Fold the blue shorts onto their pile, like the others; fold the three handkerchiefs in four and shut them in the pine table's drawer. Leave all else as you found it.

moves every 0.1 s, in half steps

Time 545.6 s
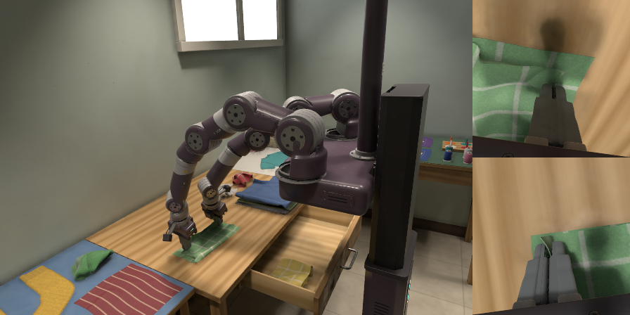C519 R469676547509590543583517447006e514575518 L441676502502597524417488554002e473560471

R506492499 L505492497501500497500
R510484497 L507486496503500496500
R513476494 L510476493505502493500
R516470492 L513470491506502490500
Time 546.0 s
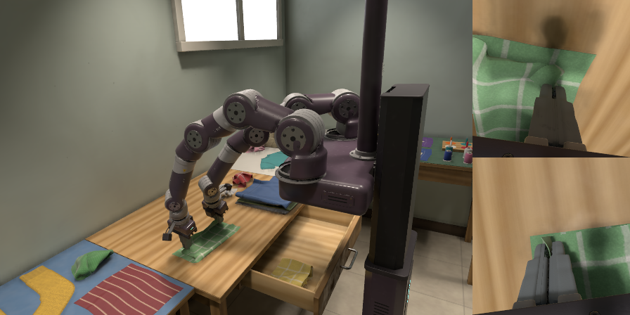C519 R470673546508590543583518447006e513570518 L442673501505596526417489554002e472558470

R520466490 L515466490508502489500
R520466490 L519466488510502488500
R521464489 L519464488511500486500
R525464487501502497500 L518464487511500486500
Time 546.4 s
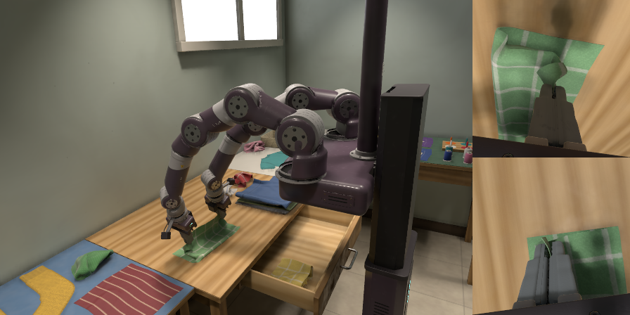C519 R474666544508590543583518447006e513560517 L445666498513594533416493554002e471552465

R524466486 L520466486512502487500
R525468487 L520468486512502487500
R523472488 L521474487511502486500
R521478489502500499500 L519478488511502486500
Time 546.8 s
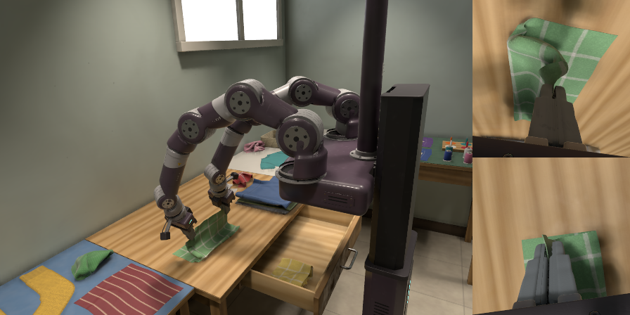C519 R479659541509590543583518446006e514551515 L449659495522589540416496554002e470549460

R518482491 L515482490510500488500
R516486492 L513486491508500489500
R510496497 L507496496504500491500
R503508501 L501506502
